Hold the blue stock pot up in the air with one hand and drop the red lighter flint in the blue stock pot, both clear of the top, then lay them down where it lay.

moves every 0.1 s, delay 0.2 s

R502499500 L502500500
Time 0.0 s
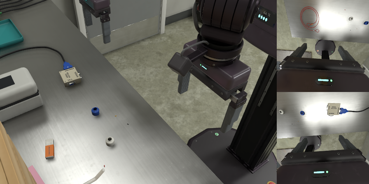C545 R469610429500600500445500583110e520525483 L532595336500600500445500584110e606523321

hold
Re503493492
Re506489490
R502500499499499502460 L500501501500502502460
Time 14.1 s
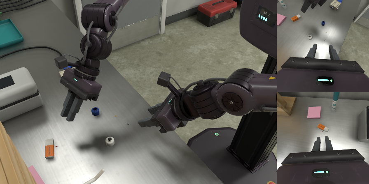C545 R449642368457576452428503570016e504581474 L506638366440571537553500585042e605554305

R496507489502519500500
R496506489501519500500
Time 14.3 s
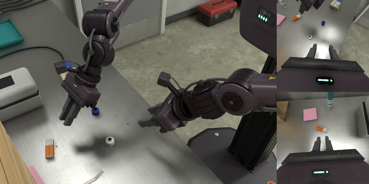C545 R448644366450577460440503580016e503582468 L506638366440571537553500585042e605554304

R497506490501519500500
R497506491501518500500
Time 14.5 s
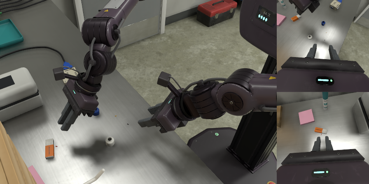C545 R447646363445578468452502588016e503584461 L506638366440571537553500585042e605554305

R497506492501518499500e510501458
R496512493501514500500
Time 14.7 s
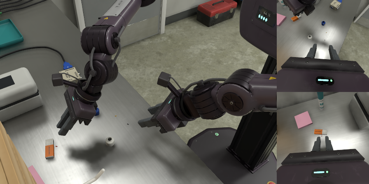C545 R446647361442578477465501594016e504585453 L506638366440571537553500585042e605554305

R496518494501509500500
R497520497501505500500
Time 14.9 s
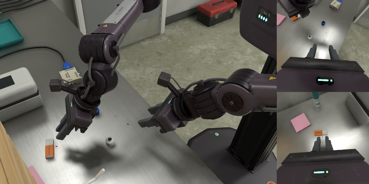C545 R445649359440579485478501597016e506585445 L506638366440571537553500585042e605554304

R498517500
R499512501
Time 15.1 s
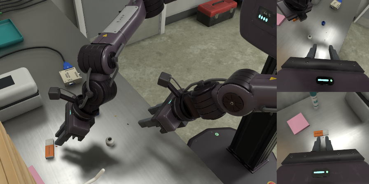C545 R444654358439579490483500599016e508587439 L506638366440571537553500585042e605554304

R500507502
R502503501
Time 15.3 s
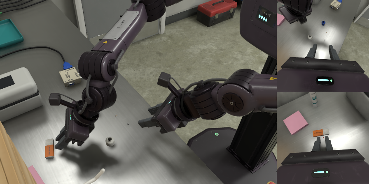C545 R443658358439579491484499599016e509588437 L506638366440571537553500585042e605554304

hold
hold
